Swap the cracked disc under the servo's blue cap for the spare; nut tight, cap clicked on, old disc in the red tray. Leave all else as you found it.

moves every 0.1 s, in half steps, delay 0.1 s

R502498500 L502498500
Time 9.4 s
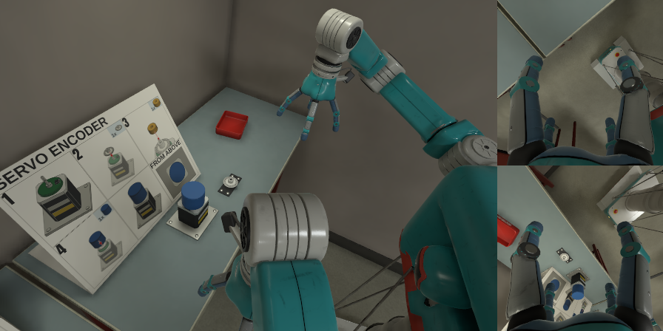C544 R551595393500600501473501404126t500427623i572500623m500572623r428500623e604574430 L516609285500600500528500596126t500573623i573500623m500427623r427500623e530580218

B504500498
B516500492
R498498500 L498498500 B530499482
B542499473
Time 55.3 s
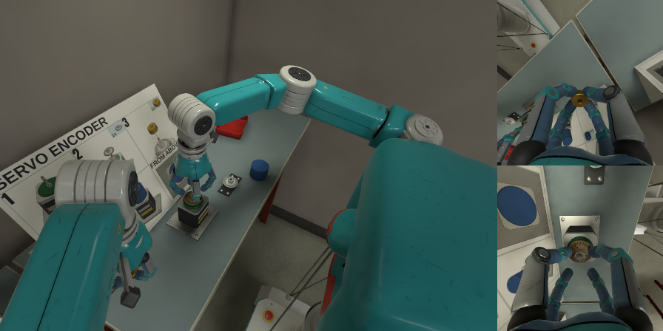C544 R484633358500600500533500406037t500475623i525500623m500525623r475500623e540583403 L467619300500600500468500405016t500514622i515500622m500485622r485500622e483568229

hold
hold
R504506502
R504516504
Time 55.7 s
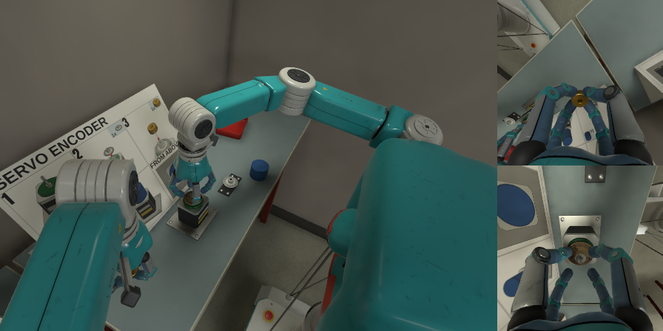C544 R484633358500600500533500406037t500475623i525500623m500525623r475500623e540583403 L467619300500600500468500405016t500514622i515500622m500485622r485500622e483568229

R502512502
R502502500
hold
hold
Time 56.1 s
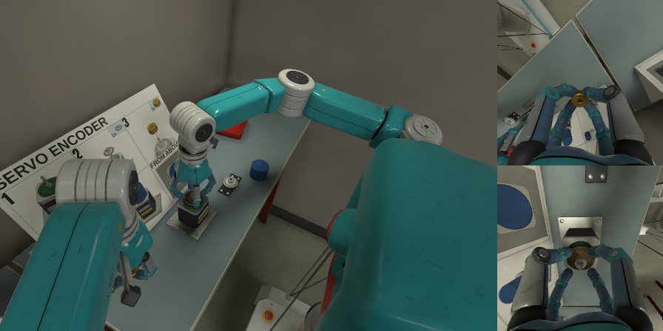C544 R484636358500600500533500406037t500475623i525500623m500525623r475500623e540585404 L467619300500600500468500405016t500514622i515500622m500485622r485500622e483568229

R500498500t500504500i496500500m500496500r503500500
Rr504500500
R500498500t500505500i495500500m500495500
Rt500505500i495500500m500495500r504500500
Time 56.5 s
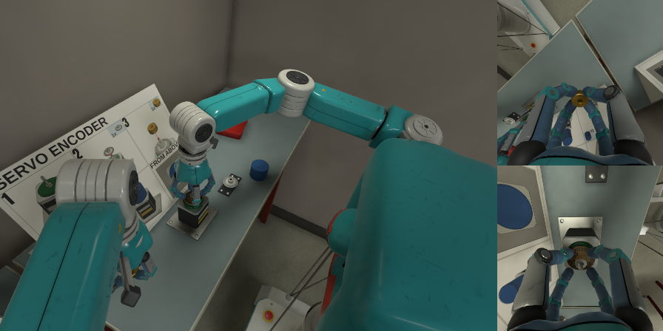C544 R484636358500600500533500406030t500479623i522500623m500522623r478500623e540585404 L467619300500600500468500405016t500514622i515500622m500485622r485500622e483568229

Rt500504500i495500500m500495500r504500500
Rt500505500i495500500m500495500r504500500
Rt500505500i495500500m500495500r504500500
Ri495500500m500495500r504500500
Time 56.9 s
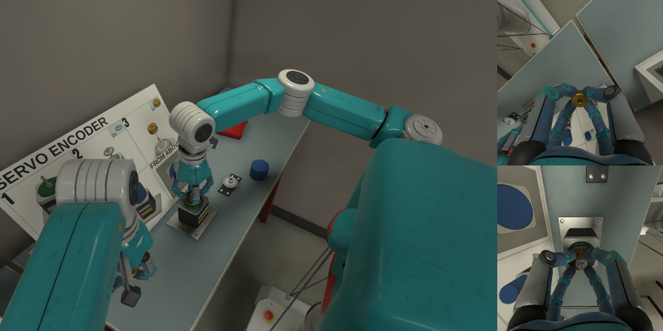C544 R484636359500600500533500406020t500484623i517500623m500517623r481500623e540585404 L467619300500600500468500405016t500514622i515500622m500485622r485500622e483568229

Rt500505500i495500500m500495500r504500500
Rt500505500i495500500m500499500r504500500
Rt500501500i500500499r505500500
R502496500t500499499r505500500
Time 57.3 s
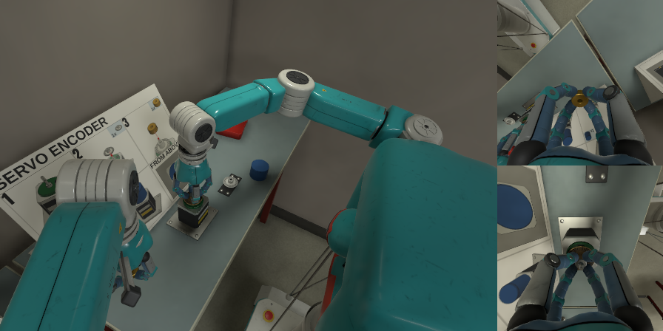C544 R484636358500600500533500406014t500488624i514500624m500516624r486500623e540585404 L467619300500600500468500405016t500514622i515500622m500485622r485500622e483568229

R502484500t500499499r505500500
R502468500t500506498i491500497m500492497r504500498
R500454500t500510496i486500494m500487494r510500494
R502450504t500510496i485500494m500486493r511500493e504468500
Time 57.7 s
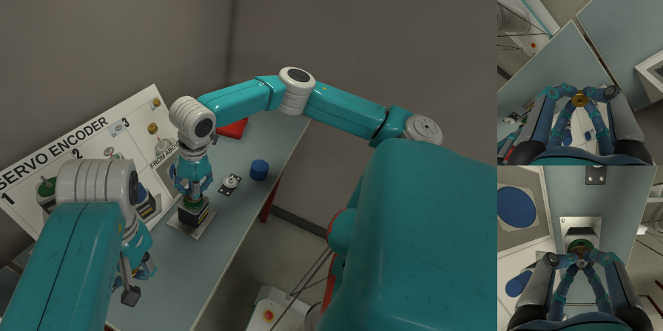C544 R484631359500600500533500406013t500489623i514500623m500515624r488500623e540582404 L467619300500600500468500405016t500514622i515500622m500485622r485500622e483568229

R507454533
R514464568
R518482592498496500500i486500493 Lt500466471m500544449r544500448
R519498602500492500500r510500495
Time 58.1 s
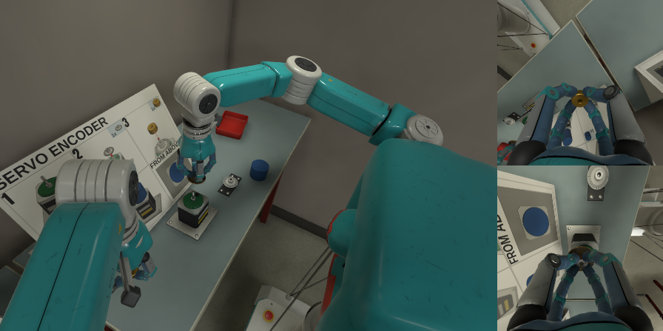C544 R486624371500600500534500406012t500489623i513500624m500515623r488500623e544578413 L467619300500600500468500405016t500514622i515500622m500485622r485500622e483568229

R521506604500490500500
R521508604500490500500e544508568
R520508606500490500500e545504560
R519508604500490500500e543504552
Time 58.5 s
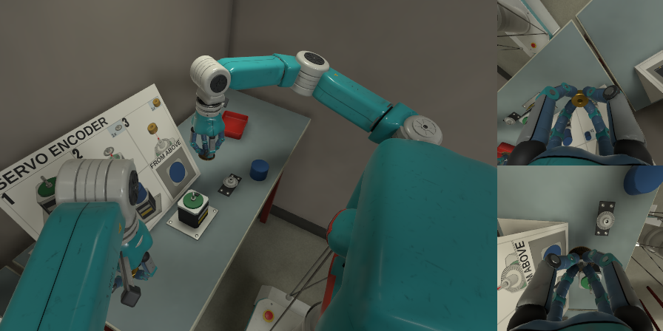C544 R490626394500600500541500409012t500489623i513500624m500515623r488500623e554580427 L467619300500600500468500405016t500514622i515500622m500485622r485500622e483568229

R519506604500490500500
R521508604502490500500
R520506606502490500500i486501492m499487493r509501495
R518506606500490500500
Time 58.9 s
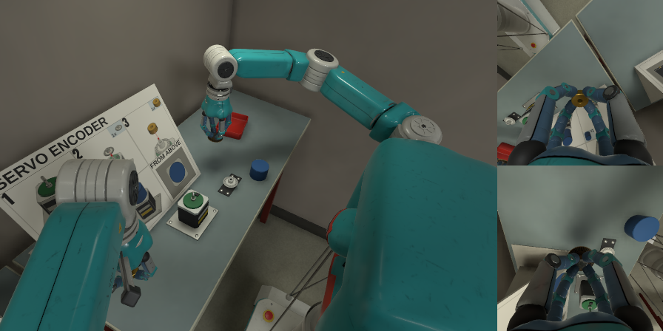C544 R494628417500600500548500412012t500489623i513500623m500515623r488500623e563582437 L467619300500600500468500405016t500514622i515500622m500485622r485500622e483568229

R519508604500490500500
R521508604502492500500
R521506604502492500500e530500521
R520506606500490500500e523498514
